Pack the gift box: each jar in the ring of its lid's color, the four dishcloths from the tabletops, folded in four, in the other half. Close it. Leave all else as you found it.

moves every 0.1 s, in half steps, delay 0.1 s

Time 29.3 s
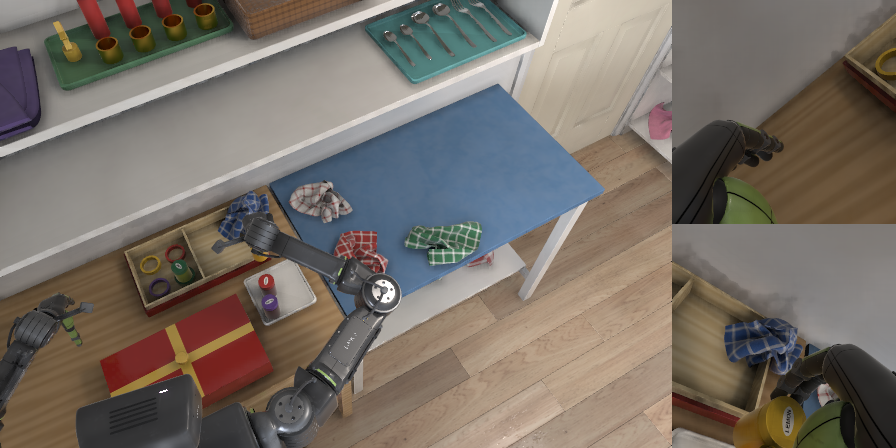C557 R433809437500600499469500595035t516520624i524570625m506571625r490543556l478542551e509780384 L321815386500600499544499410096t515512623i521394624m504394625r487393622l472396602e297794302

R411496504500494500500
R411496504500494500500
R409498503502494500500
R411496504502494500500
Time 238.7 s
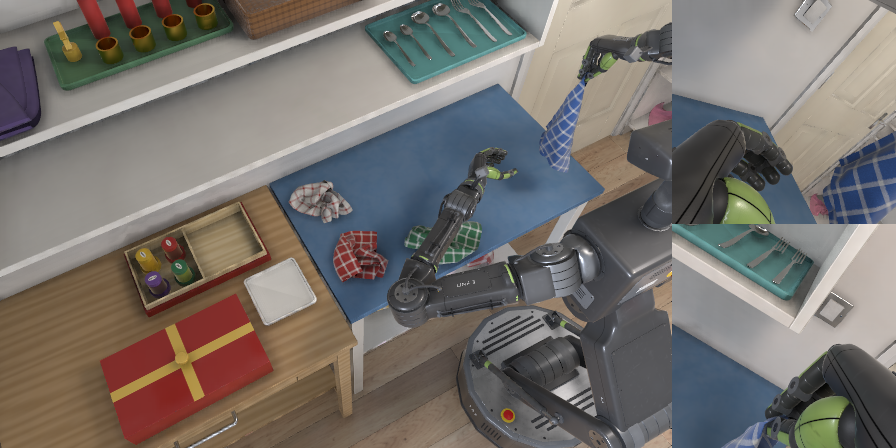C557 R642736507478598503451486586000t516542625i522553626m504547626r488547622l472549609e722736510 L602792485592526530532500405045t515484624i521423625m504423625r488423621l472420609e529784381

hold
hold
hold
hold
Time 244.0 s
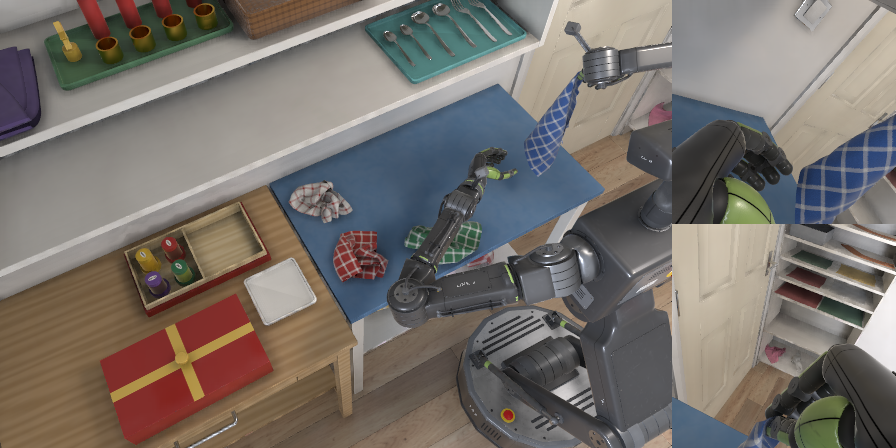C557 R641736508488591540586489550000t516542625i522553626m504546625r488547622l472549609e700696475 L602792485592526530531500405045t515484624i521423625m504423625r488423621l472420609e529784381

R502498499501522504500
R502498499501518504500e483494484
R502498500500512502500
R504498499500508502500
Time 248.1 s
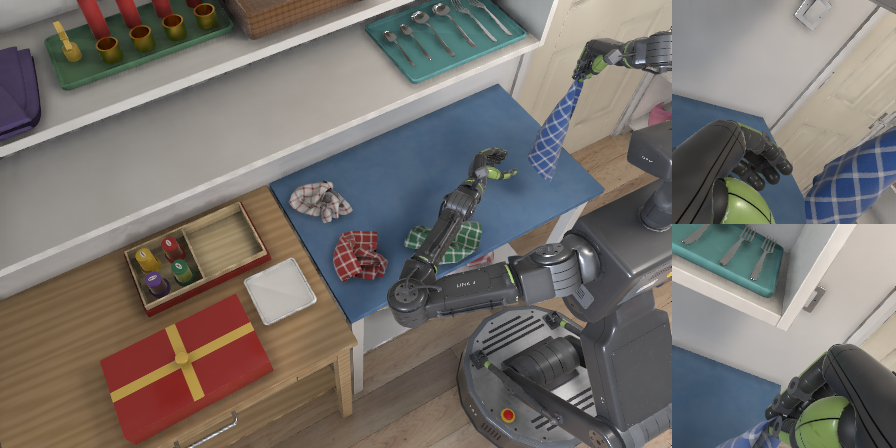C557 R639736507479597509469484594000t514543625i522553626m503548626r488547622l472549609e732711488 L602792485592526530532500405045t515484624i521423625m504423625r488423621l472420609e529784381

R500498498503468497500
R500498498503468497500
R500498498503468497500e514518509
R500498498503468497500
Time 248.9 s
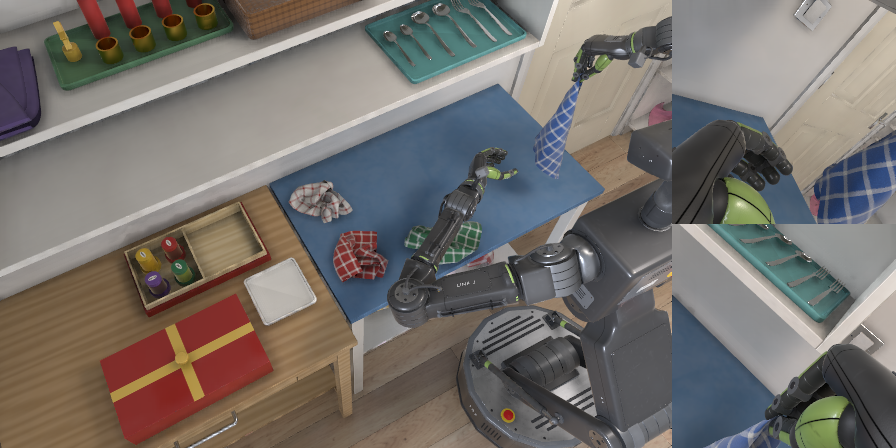C557 R638736506481598504428484568000t514544625i522552626m503548626r488547622l472549609e737720494 L602792485592526530532500405045t515484624i521423625m504423625r488423621l472420609e529784381

R499498498503468497500
R499498496503468497500
R500498498503468497500
R500496498503468497500e496510509
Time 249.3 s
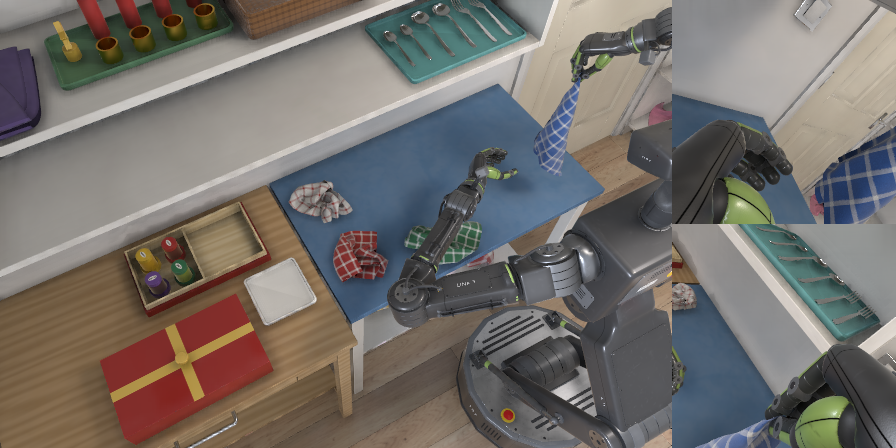C557 R638737506484599502414485549000t514544625i522552626m503548626r488547622l472549609e736724497 L602792485592526530532500405045t515484624i521423625m504423625r488423621l472420609e529784381

R500498498503468497500
R499498498503468497500
R499498498503470497500
R500498498503472497500e484516517
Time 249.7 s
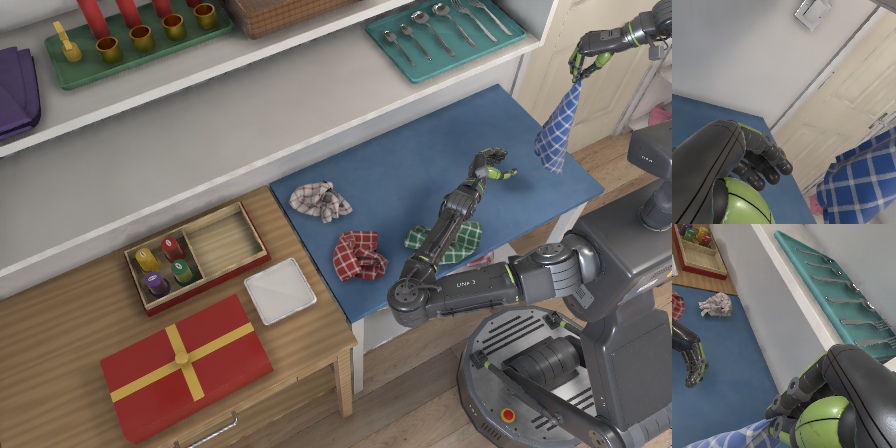C557 R637736506486599500404486526000t514544625i522552626m503548626r488547622l472549609e735726500 L602792485592526530531500405045t515484624i521423625m504423625r488423621l472420609e529784381

R499498496505476497500e467538535
R497498493505478495500e442568556
R499498496503480497500e420584562
R501498502500484498500e416582550
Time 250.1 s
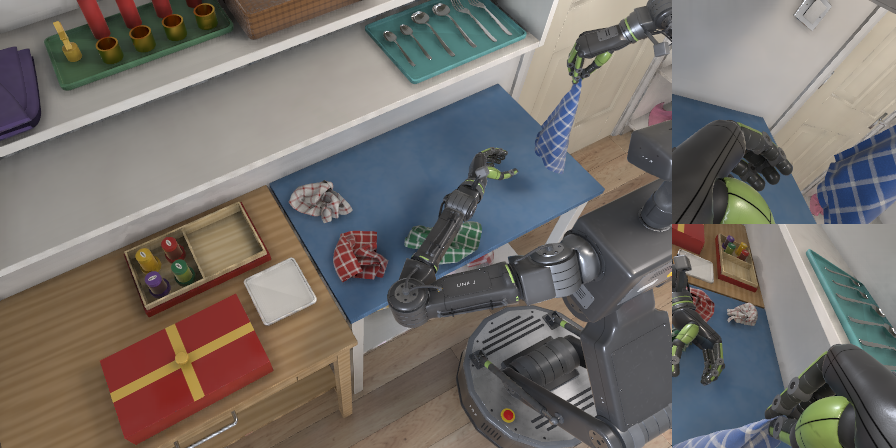C557 R637736505489599501401489507000t514544625i522552626m503548626r488547622l472549609e727734507 L602792485592526530532500405045t515484624i521423625m504423625r488423621l472420609e529784381

R503498503500490500500e426566534
R504498499500494500500e446542518
Re476518507
hold
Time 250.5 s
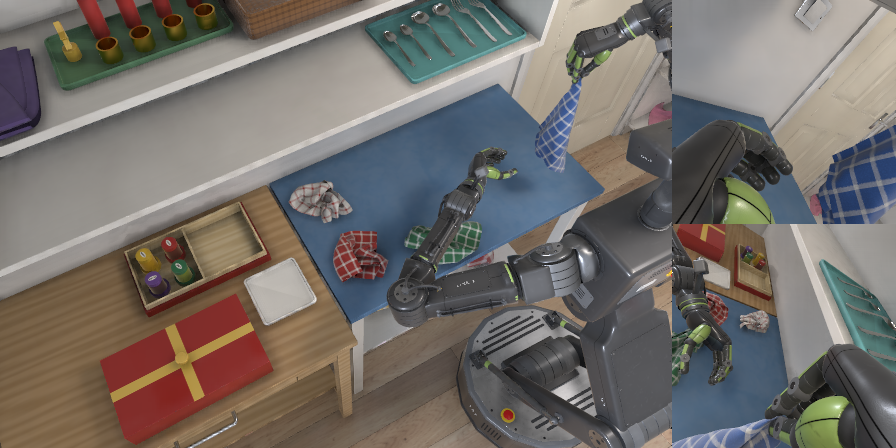C557 R637737506489599500401489499000t514544625i522552626m503548626r488547622l472549609e713749515 L602792485592526530532500405045t515484624i521423625m504423625r488423621l472420609e529784381

hold
hold
hold
hold
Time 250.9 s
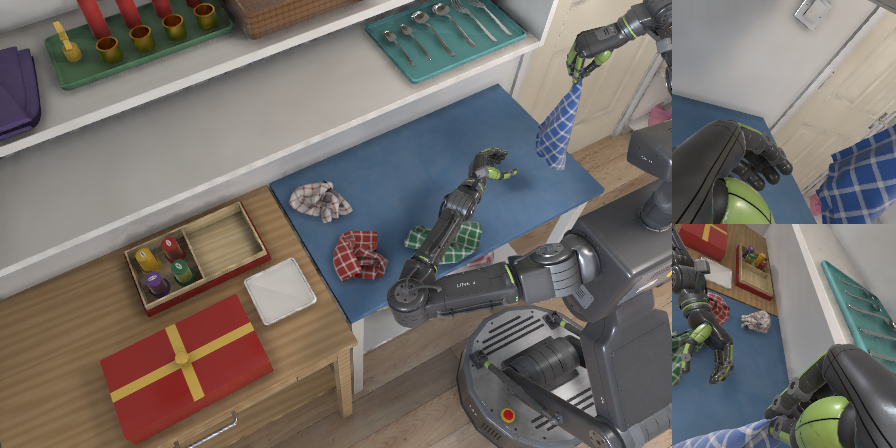C557 R637736506490599500401490498000t514544625i522552626m503548626r488547622l472549609e712749515 L602792485592526530531500405045t515484624i521423625m504423625r488423621l472420609e529784381

hold
hold
R502498499
hold
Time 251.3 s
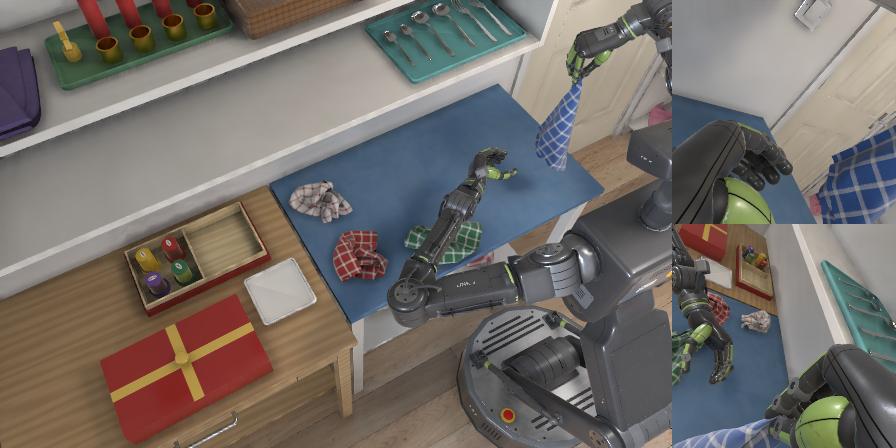C557 R637736506490599500401490498000t514544625i522552626m503548626r488547622l472549609e712749515 L602792485592526530531500405045t515484624i521423625m504423625r488423621l472420609e529784381

hold
hold
hold
hold
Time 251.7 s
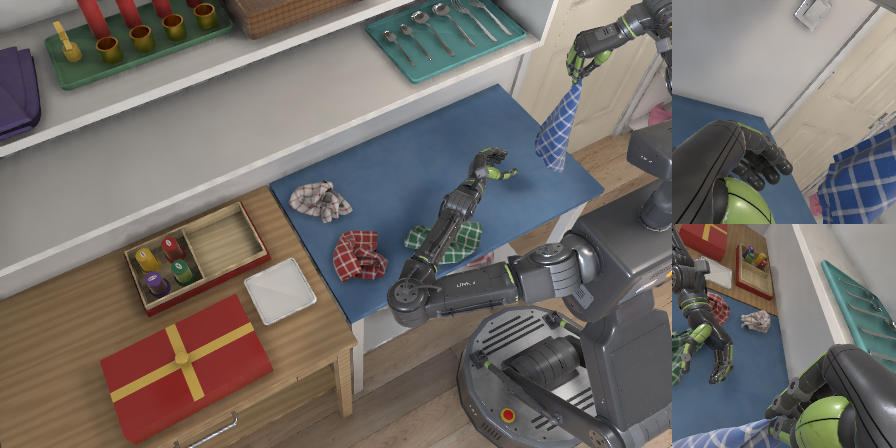C557 R637736506490599500401490498000t514544625i522552626m503548626r488547622l472549609e712749515 L602792485592526530531500405045t515484624i521423625m504423625r488423621l472420609e529784381

hold
hold
hold
hold
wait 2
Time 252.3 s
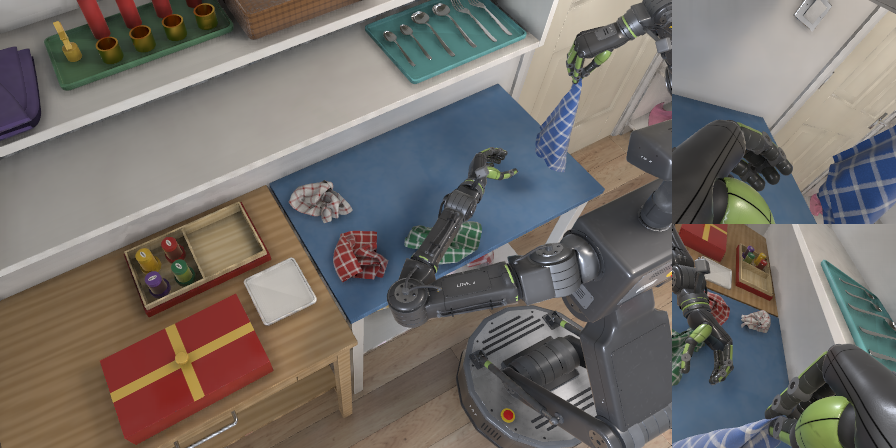C557 R637736506490599500401490498000t514544625i522552626m503548626r488547622l472549609e712749515 L602792485592526530531500405045t515484624i521423625m504423625r488423621l472420609e529784381

hold
hold
hold
hold
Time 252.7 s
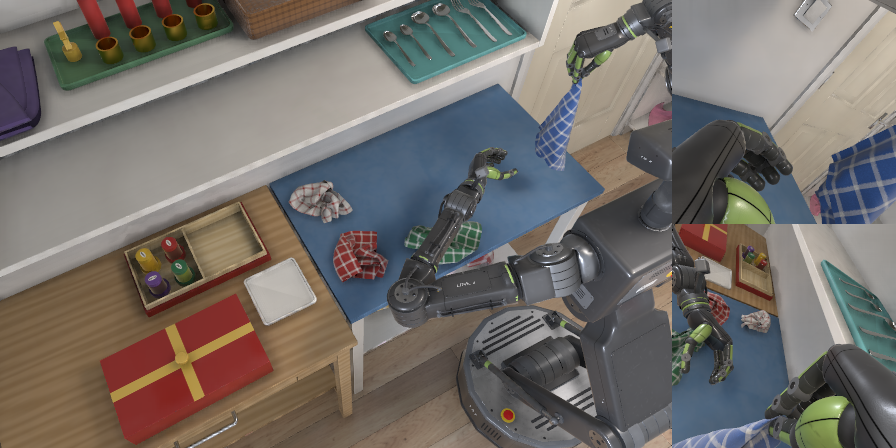C557 R637736506490599500401490498000t514544625i522552626m503548626r488547622l472549609e712749515 L602792485592526530531500405045t515484624i521423625m504423625r488423621l472420609e529784381

hold
R502498499500506500500
R502498499500514500500
R502498499498522500500
R503498497498530500500
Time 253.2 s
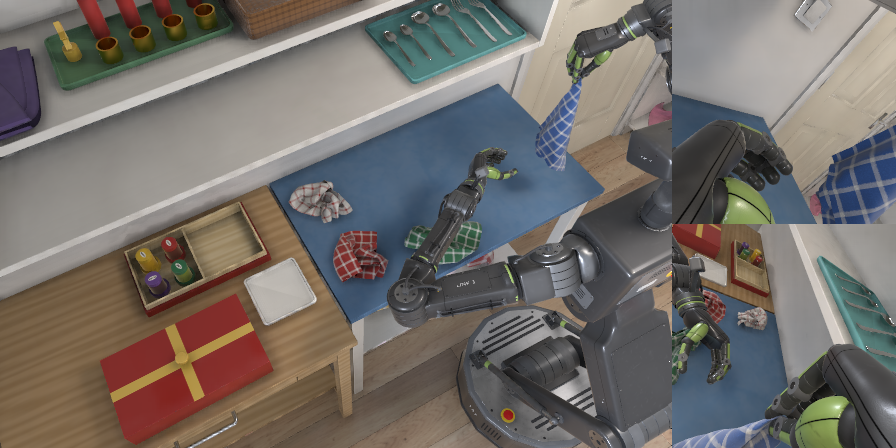C557 R637737506490599501401490503000t514544625i522552626m503548626r488547622l472549609e712749515 L602792485592526530531500405045t515484624i521423625m504423625r488423621l472420609e529784381

R503498497498532500500
R502498499498532500500
R502498499498534500500
R502496499500534500500
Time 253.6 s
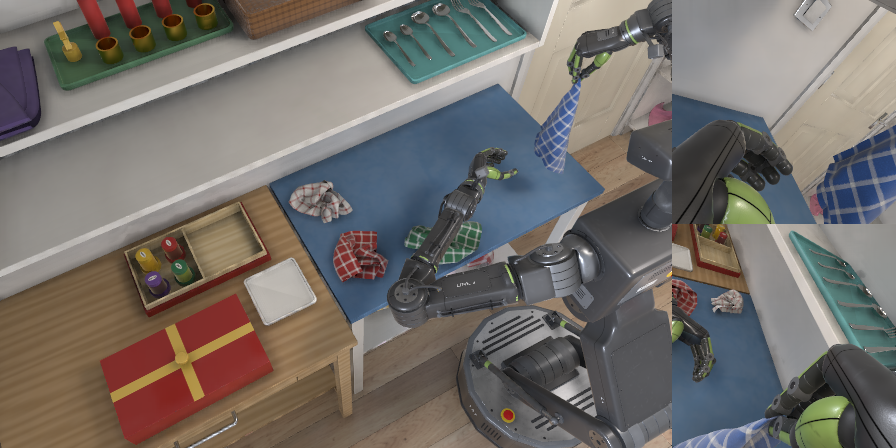C557 R637737506491600501404491526000t514544625i522552626m503548626r488547622l472549609e714746514 L602792485592526530531500405045t515484624i521423625m504423625r488423621l472420609e529784381

R502498499500532500500e512474491
R502498499498532500500e515466487
R503498497498534500500
R503498497498534500500e505468487
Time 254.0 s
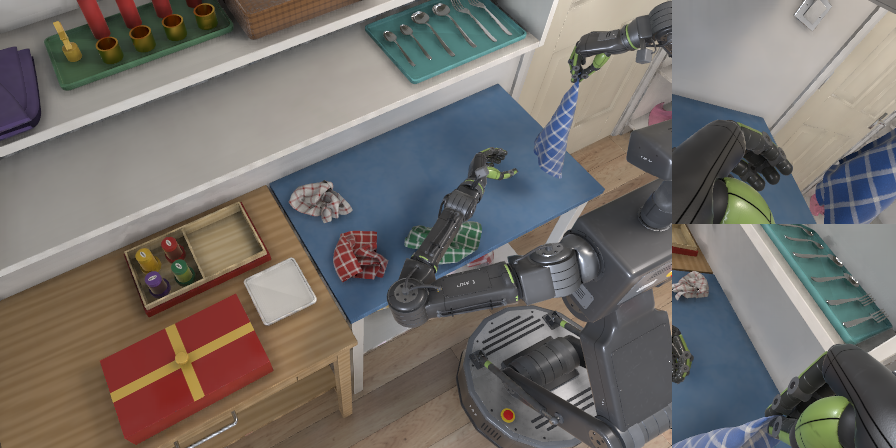C557 R637736506491600502413491549000t515544625i522553626m503548626r488547622l472549609e716740512 L602792485592526530531500405045t515484624i521423625m504423625r488423621l472420609e529784381

R502498499499532498500e510462482
R502498499498532500500e511458480
R502498499500534500500e507460479
R502498499500534500500e505460479
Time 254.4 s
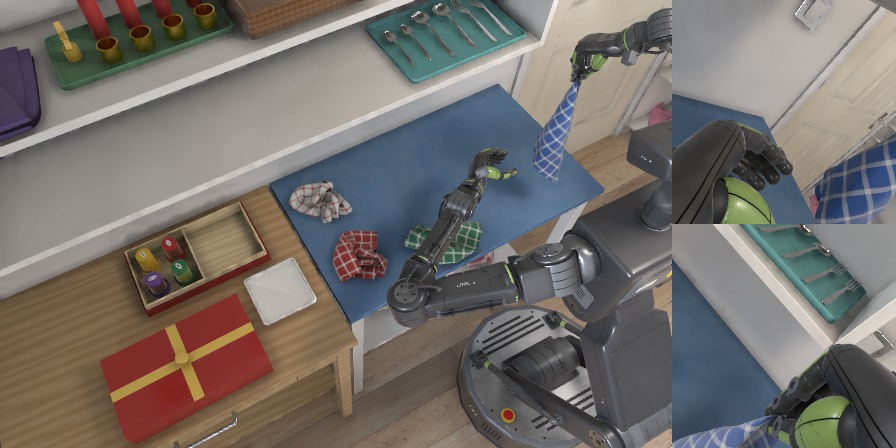C557 R637736506493600503428493569000t515543625i522553626m503548626r488547622l472549609e718733509 L602792485592526530531500405045t515484624i521423625m504423625r488423621l472420609e529784381

R502498499498532500500e502458476
R502498499498532500500e500458475
R502498499498532500500e496458474
R503498497498534500500e494458472
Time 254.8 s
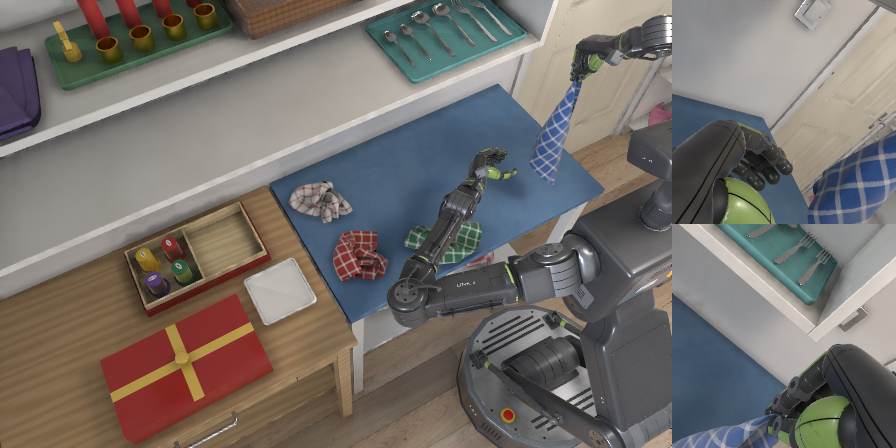C557 R637737506494600504447494585000t516543625i522553627m503547626r488547622l472549609e719724504 L602792485592526530531500405045t515484624i521423625m504423625r488423621l472420609e529784381

R503498497498534500500e493458470
R502498499499532498500e489460469
R502498499499532498500e489460469
R502498499500534500500e487460466
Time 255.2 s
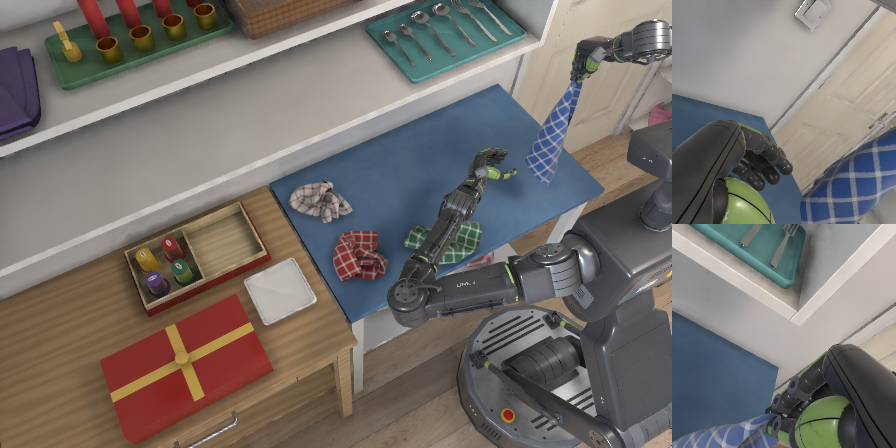C557 R638736506496600503470496595000t516543625i522553627m503547626r488547622l472549609e717715498 L602792485592526530531500405045t515484624i521423625m504423625r488423621l472420609e529784381

R504498499500534500500e485462466
R504498499498532500500e483464465
R502498499498534500500e480466464
R502498499498534500500
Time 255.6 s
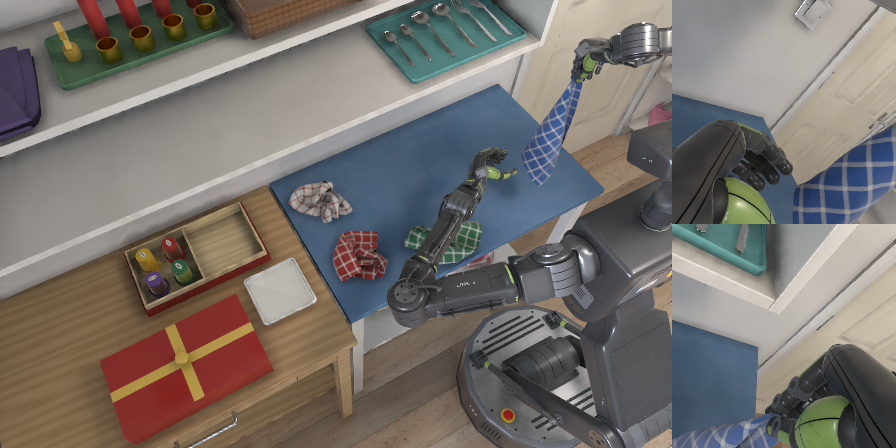C557 R638737506497600503494497600000t516543625i522554627m503547626r488547622l472549609e715707491 L602792485592526530531500405045t515484624i521423625m504423625r488423621l472420609e529784381

R502498499498532500500
R504498499499532498500e475478476
R504498499499534498500e475472465
R502498499500534500500
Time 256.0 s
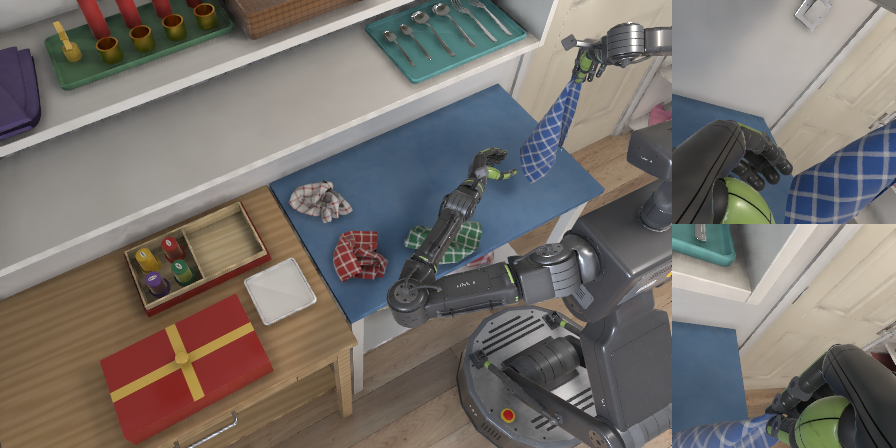C557 R638737506499600502519498598000t516543625i522554627m503547626r488547622l472549609e709702485 L602792485592526530531500405045t515484624i521423625m504423625r488423621l472420609e529784381

R502498499500532500500
R504498501498532500500e473486475
R504498501498532500500e473482467
R504498499498530500500
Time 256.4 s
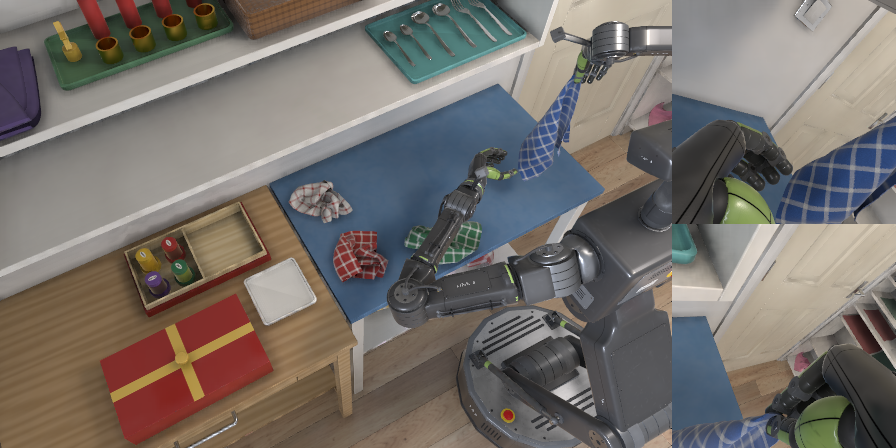C557 R638736506500600502542499591000t516544625i522554627m503547626r488547622l472549609e703699480 L602792485592526530532500405045t515484624i521423625m504423625r488423621l472420609e529784381

R504498499498526500500
R504500499500520500500
R504500501500514500500
R504498499500510500500
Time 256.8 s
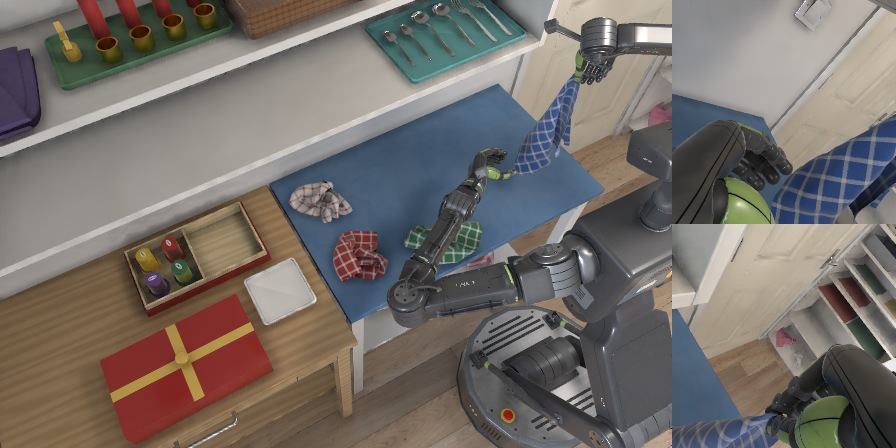C557 R638736506500600501559499581000t516544625i522554627m503547626r488547622l472549609e698697477 L602792485592526530532500405045t515484624i521423625m504423625r488423621l472420609e529784381

hold
R502498499500502500500
hold
hold
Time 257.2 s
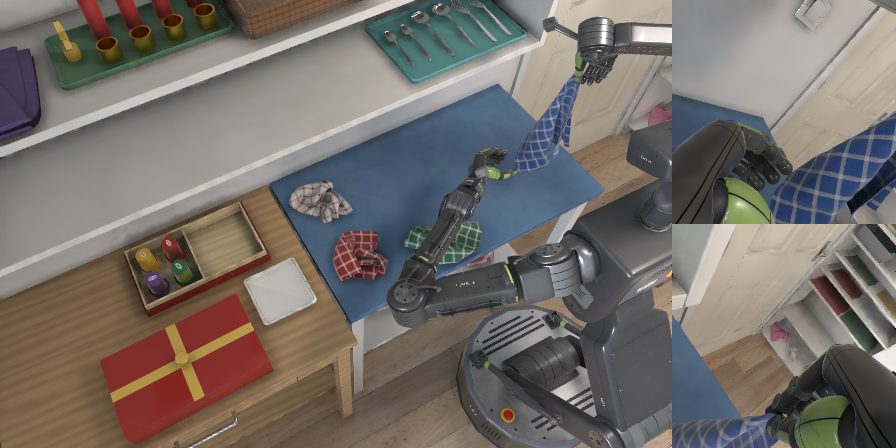C557 R638736506500600501563499578000t516544625i522554627m503547626r488547622l472549609e697697477 L602792485592526530531500405045t515484624i521423625m504423625r488423621l472420609e529784381

hold
hold
R504498499
hold
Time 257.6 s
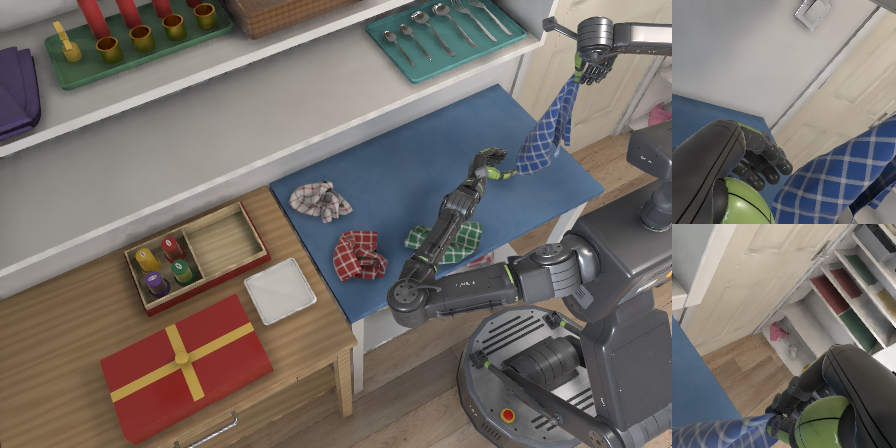C557 R638737506500600500563499578000t516544625i522554627m503547626r488547622l472549609e697697477 L602792485592526530531500405045t515484624i521423625m504423625r488423621l472420609e529784381

hold
hold
R504498499
hold
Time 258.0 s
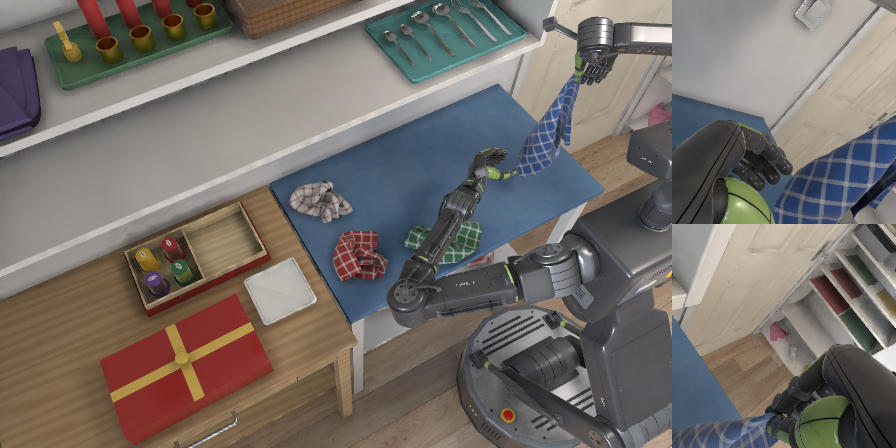C557 R638737506500600500563499578000t516544625i522554627m503547626r488547622l472549609e697697477 L602792485592526530531500405045t515484624i521423625m504423625r488423621l472420609e529784381

hold
hold
hold
hold
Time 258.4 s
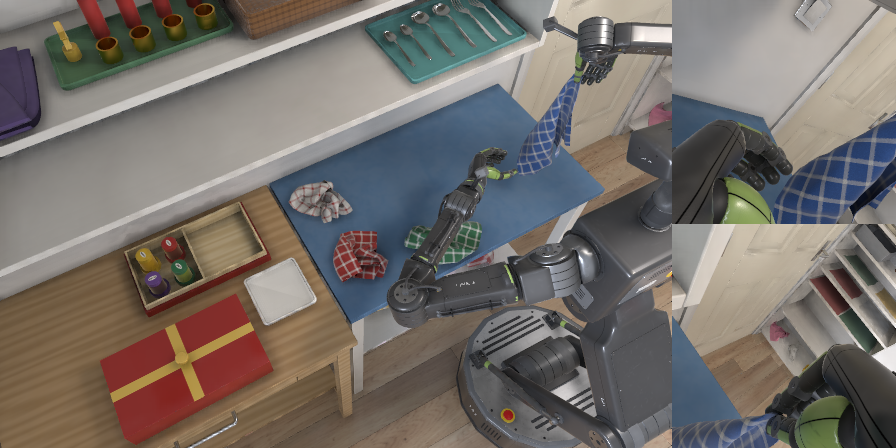C557 R638736506500600500563499578000t516544625i522554627m503547626r488547622l472549609e697697477 L602792485592526530531500405045t515484624i521423625m504423625r488423621l472420609e529784381

hold
hold
hold
hold
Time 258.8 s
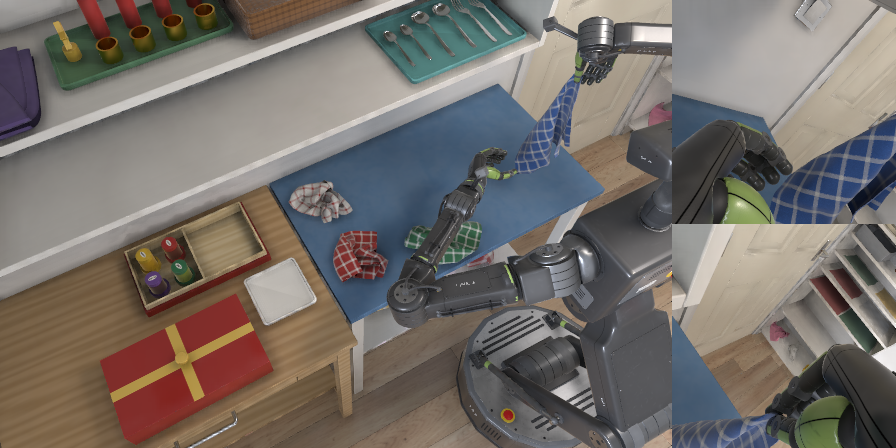C557 R638736506500600500563499578000t516544625i522554627m503547626r488547622l472549609e697697477 L602792485592526530531500405045t515484624i521423625m504423625r488423621l472420609e529784381

hold
R505498505500506500500 L513500505500498500500t500493500i500505500m500505500r500505500l500506500
R504498509500514500500 L524500512500494498500
R505498513500518500500e483498492 L531500517501492496500i500505500m500505500l500506500e510544527
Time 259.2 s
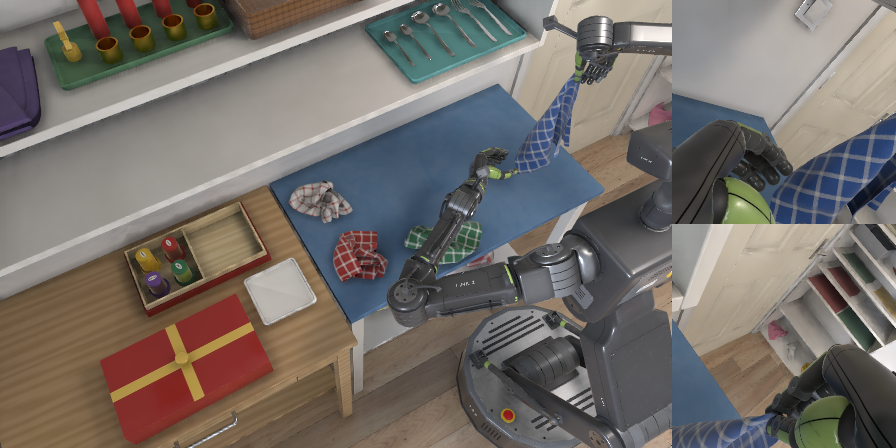C557 R638736507500600500565499576000t516544625i522554627m503547626r488547622l472549609e697697477 L603792485591526531532500405040t515481625i521425625m504425625r488425621l472423609e530785382

R505498515500520500500e483494486 L530500519500490498500t500496500i500505500m500505500r500505500l500504500
R505498515500520500500e481494485 L530498519502490499500i500501500m500501500
R505498515500520500500e479496485 L531500517502490499500t500493498i500503499m500502499
R507498516502522500500e479498485 L533502518500490498500t500498500i500501500m500501500
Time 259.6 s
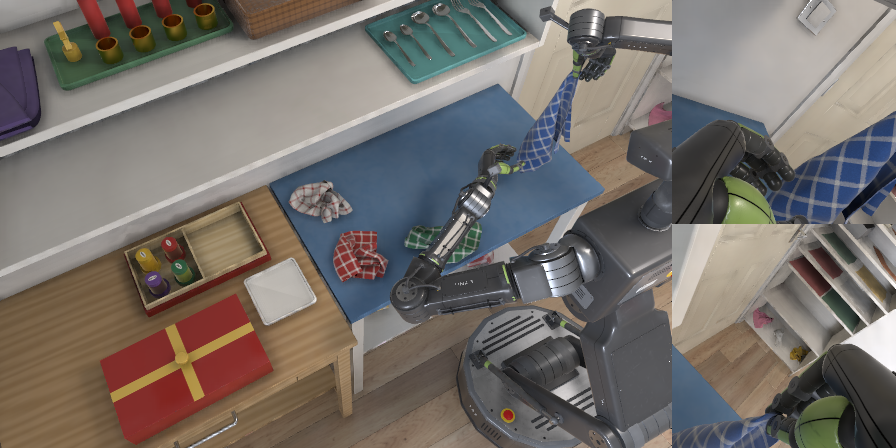C557 R638736511501600500576499565000t516544625i522554627m503547626r488547622l472549609e693697475 L609792490590524538539500408030t515475624i521430625m504430625r488431621l472428609e533796388

R507498514502522500500e478498487 L533500518501488496500t500494499i500504500m500503500
R505498513500520500500e476498486 L532500520503488497500t500501500i500499500m501500500
R505498513500518500500e476498486 L528500519502490499500t500502500i500500501m500501500
R504498511500514500500e480500489 L524500514500492498500i500499500
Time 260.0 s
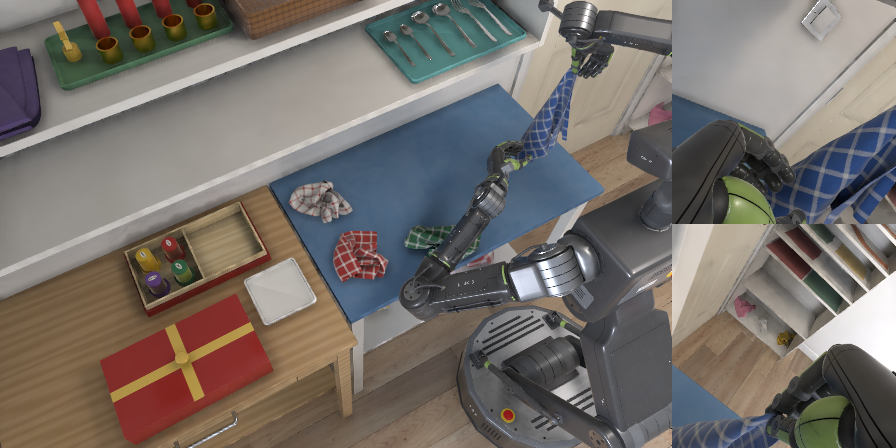C557 R639736514501600500585499553000t516544625i522554627m503547626r488547622l472549609e688696472 L615793495587521545546500411024t515471624i521432625m504432625r488431621l472429609e540809395

R504498507500512502500e485500492 L519498508
L514498503500498500500
R504498501502502500500 L506498501m500499500
hold
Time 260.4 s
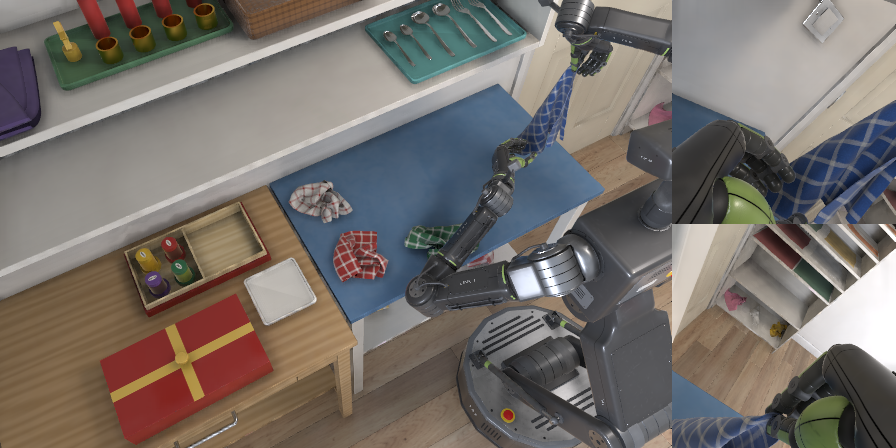C557 R639736515500600500588500547000t517544625i522554627m503547626r488547622l472549609e685696470 L618793497585521548549500413027t515474624i521432625m504432625r488431621l472429609e544815400

R502498499
hold
hold
L504498499
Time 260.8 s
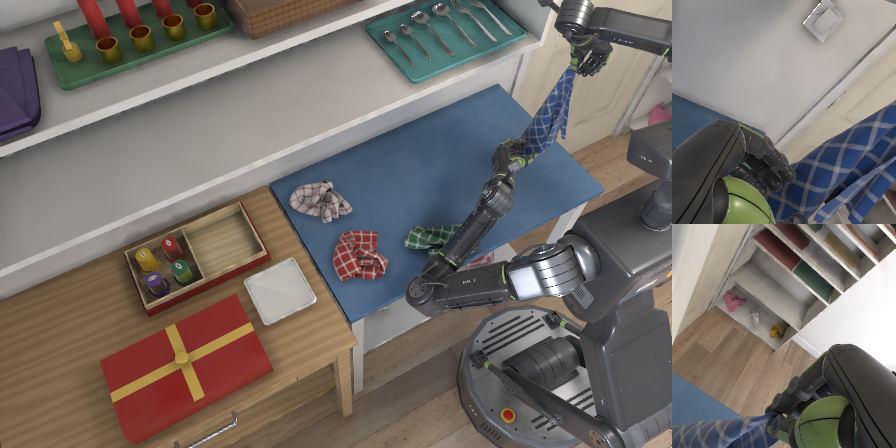C557 R639736516500600501588499547000t517544625i522554627m503547626r488547622l472549609e685696470 L618793497585521548549500413028t515474624i521432625m504431625r488431621l472429609e544815400

L506500499
hold
hold
hold
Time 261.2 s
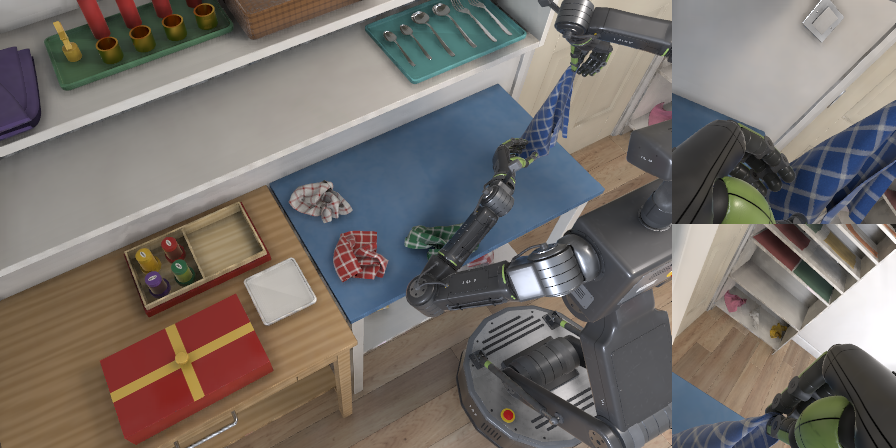C557 R639736516500600501588499547000t517544625i522554627m503547626r488547622l472549609e685696470 L619793497585521548549500413028t515474624i521432625m504431625r488431621l472429609e545815400

hold
hold
hold
hold
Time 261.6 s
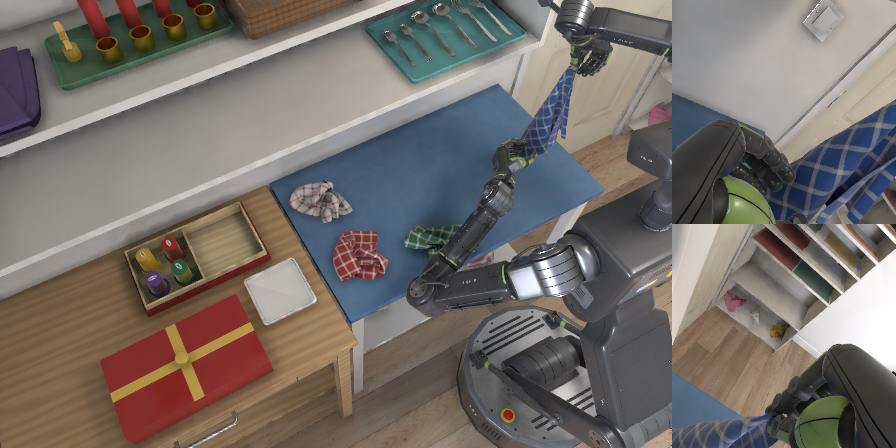C557 R639736516500600501588499547000t517544625i522554627m503547626r488547622l472549609e685696470 L619793497585521548549500413028t515474624i521432625m504431625r488431621l472429609e545815400

hold
hold
hold
hold
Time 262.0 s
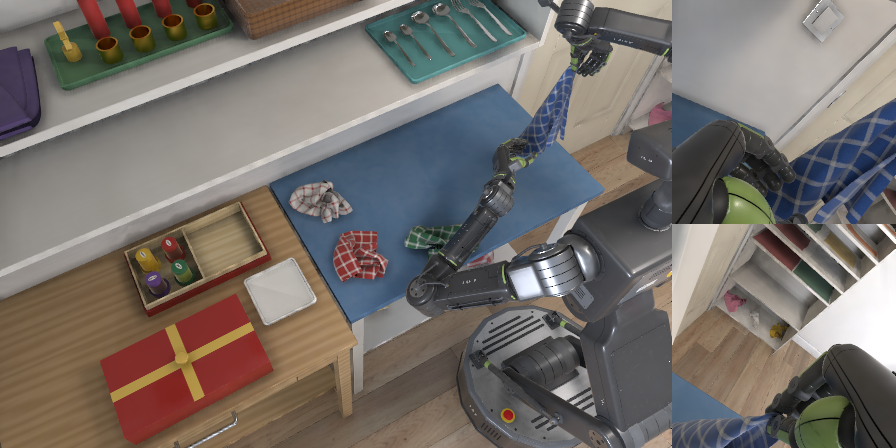C557 R639736516500600501588499547000t517544625i522554627m503547626r488547622l472549609e685696470 L619793497585521548549500413028t515474624i521432625m504431625r488431621l472429609e545815400

hold
hold
hold
hold
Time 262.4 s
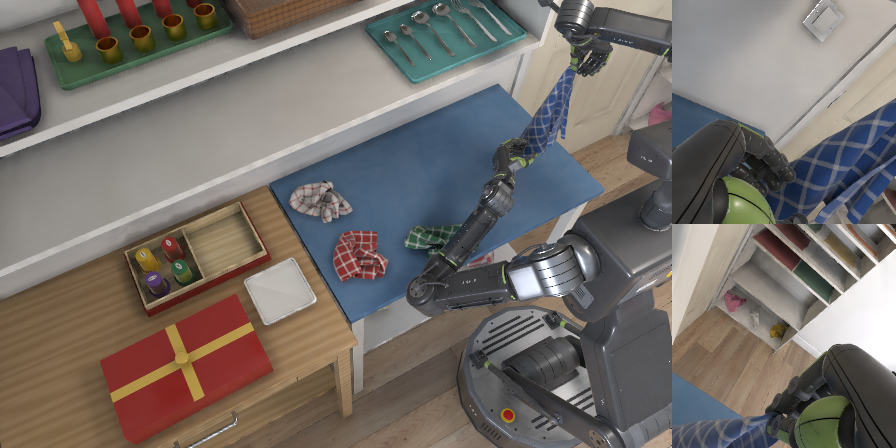C557 R639736516500600501588499547000t517544625i522554627m503547626r488547622l472549609e685696470 L619793497585521548549500413028t515474624i521432625m504431625r488431621l472429609e545815400

hold
hold
hold
hold
